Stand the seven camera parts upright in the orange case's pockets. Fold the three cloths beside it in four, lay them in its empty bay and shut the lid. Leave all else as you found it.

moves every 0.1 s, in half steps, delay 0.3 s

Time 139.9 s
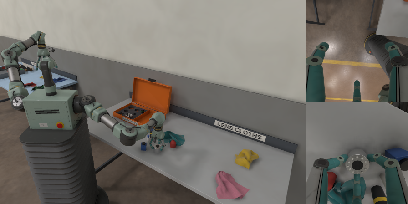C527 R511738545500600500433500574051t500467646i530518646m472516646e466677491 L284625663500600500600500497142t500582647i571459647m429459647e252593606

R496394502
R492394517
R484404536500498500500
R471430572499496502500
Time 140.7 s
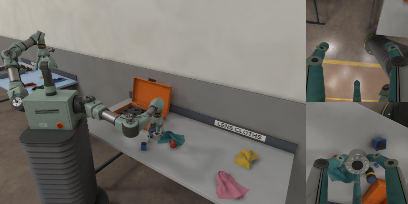C527 R508714554500600500432500573051t500467646i530518646m472516646e472664494 L284625663500600500600500497142t500582647i571459647m429459647e252593606

R446494638500494500500e552504611
R446494638500492500500
R446494638
R447496640502492501500
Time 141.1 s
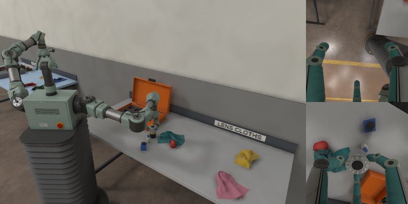C527 R501713575500600499429501571051t500467646i530518646m472516646e480665509 L284625664500600500600500497142t500582647i571459647m429459647e253593606

R447496640
R447496640503492500500m521489491
R447496640501492498500
R446496638
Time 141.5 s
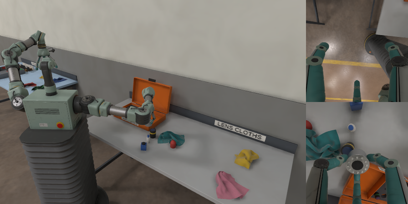C527 R493713597500600499427500568051t500467646i530518646m472516646e486662528 L284625664500600500600500497142t500582647i571459647m429459647e252593606

R446494638500494500500
R447496637502494501500
R448496635502492501500e480458640
R453496623
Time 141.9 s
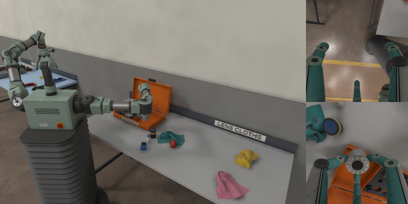C527 R486713616500600499425501566051t500467646i530518646m472516646e488657544 L284625664500600500600500497142t500582647i571459647m429459647e252593606

R458494607503494500500
R468494582
R476496555
R485496529
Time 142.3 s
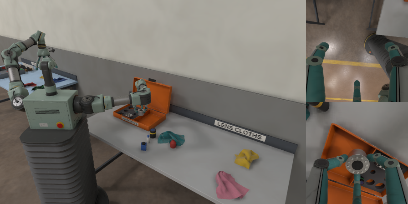C527 R477713639500600499422500563051t500467646i530518646m472516646e485650570 L284625664500600500600500497142t500582647i571459647m429459647e252593606

R493496512
hold
hold
hold
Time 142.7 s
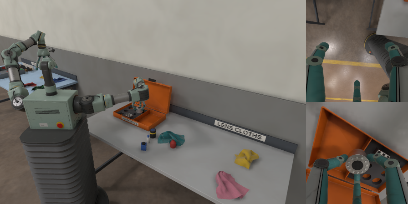C527 R475714646500600500421500562051t500467646i530518646m472516646e483649576 L284625664500600500600500497142t500582647i571459647m429459647e252593606

B501501500
B507506500
Rm521490491 B518516500
B528526500
B532530501
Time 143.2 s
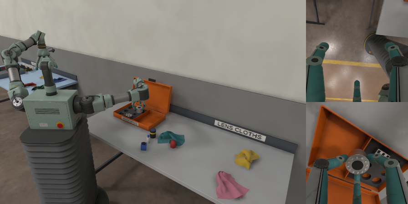C527 R475714647500600500421500562051t500467646i530518646m472516646e482649578 L284625664500600500600500497142t500582647i571459647m429459647e251593607

B529527501
R497494498 B520518501
hold
R515496478502500501500
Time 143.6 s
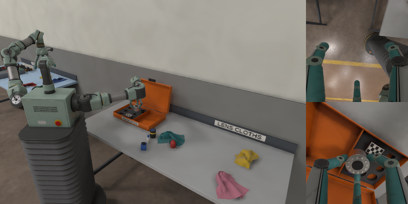C527 R463714660500600500421500562051t500467646i530518646m472517646e471649591 L272626677500600500600500497142t500582647i571459647m429459647e240593620

hold
hold
hold
hold
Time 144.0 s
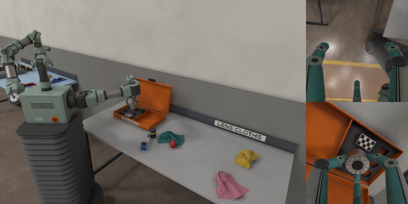C527 R461713662500600500421500562051t500467646i530518646m472517646e470649591 L270624678500600500600500497142t500582647i571459647m429459647e238592620

hold
hold
hold
hold
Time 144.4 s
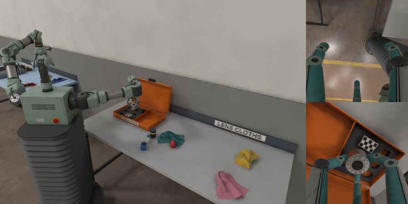C527 R461714663500600499421501561051t500467646i530518646m472517646e470649593 L270626680500600499600500497142t500582647i571459647m429459647e239593621

hold
hold
Ri476487490
hold
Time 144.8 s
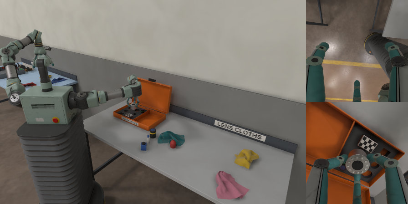C527 R461713662500600500421500562051t500467646i530518646m472517646e470649592 L271625678500600500600500497142t500582647i571459647m429459647e239593621

R497496500
R496496505
R494498521
R486502543
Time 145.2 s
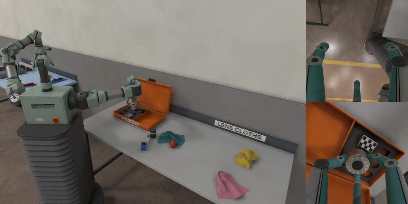C527 R461714663500600500421500561051t500467646i530518646m472517646e470649593 L270625679500600500600500497142t500582647i571459647m429459647e239593621

R479504568
R473508591
R469508609
R468510620
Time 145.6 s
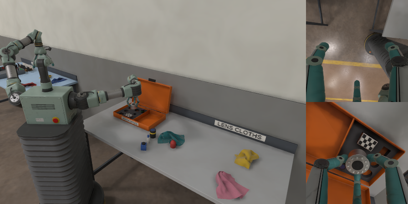C527 R461714666500600500421500561051t500467646i530518646m472517646e469649596 L271625679500600500600500497142t500582647i571459647m429459647e239593621

R467512622
R467512615
R471514597
R477518574
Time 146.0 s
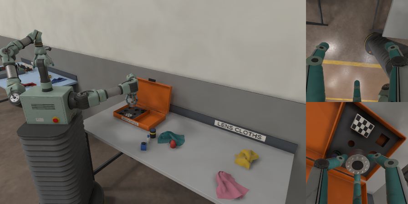C527 R456716684500600499421500561051t500467646i530518646m472517646e457649616 L270625679500600500600500497142t500582647i571459647m429459647e239593621

R483524550
R489530530
R493534515
R496538505
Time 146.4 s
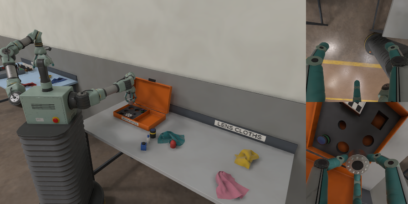C527 R452719699500600499421500561051t500467646i530518646m472517646e445652630 L270625679500600500600500497142t500582647i571459647m429459647e239593621

R497536500
R498532499
R498524496
R498514496
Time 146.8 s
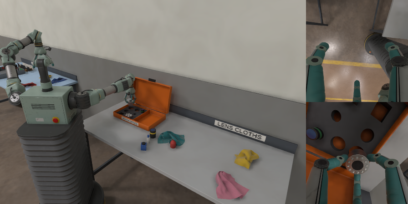C527 R451725702500600499421500561051t500467646i530518646m472517646e442656633 L270625679500600500600500497142t500582647i571459647m429459647e239593621

hold
hold
hold
hold
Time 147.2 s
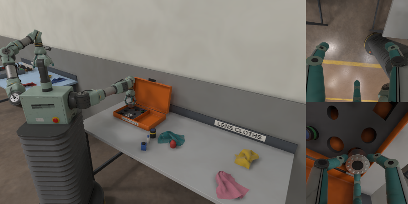C527 R451729703500600500421500561051t500467646i530518646m472517646e441658633 L270625679500600500600500497142t500582647i571459647m429459647e239593621

hold
R497496495
R495494493
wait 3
R498496496
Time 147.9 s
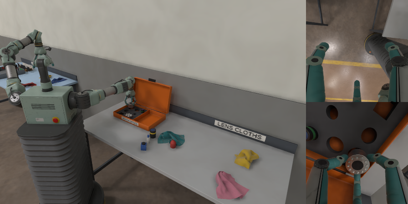C527 R451730702500600500421500561051t500467646i530518646m472517646e442658633 L270625679500600500600500497142t500582647i571459647m429459647e239593621

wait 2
R500498497
R501500498
R503502500
R504502501
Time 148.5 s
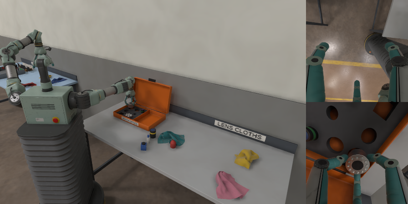C527 R451730702500600500421500561051t500467646i530518646m472517646e442658633 L270625679500600500600500497142t500582647i571459647m429459647e239593621

R504504501502500501500
R503504500
R501508498
R500512497
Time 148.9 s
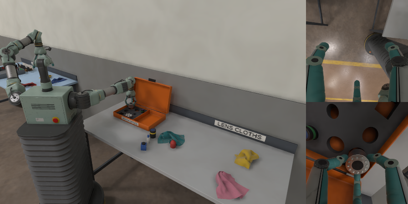C527 R452731703500600500421500561051t500467646i530518646m472517646e440659634 L270625679500600500600500497142t500582647i571459647m429459647e239593621

R498514496501500498500
R498514496i476488490m521490492
R497514495
R498516496
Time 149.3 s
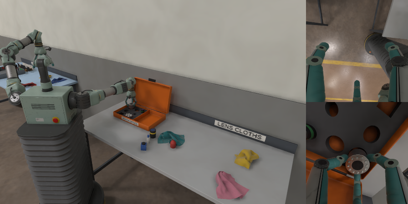C527 R453732703499600500421500561051t500467646i530518646m472517646e440660634 L270625679500600500600500497142t500582647i571459647m429459647e239593621

R497516495
R498516496
R498514496
R498512496
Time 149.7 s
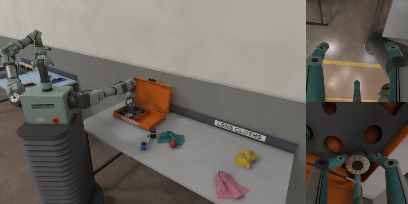C527 R453736703500600500421500561051t500467646i530519646m472517646e439663635 L270625679500600500600500497142t500582647i571459647m429459647e239593621

hold
R497502495
hold
hold
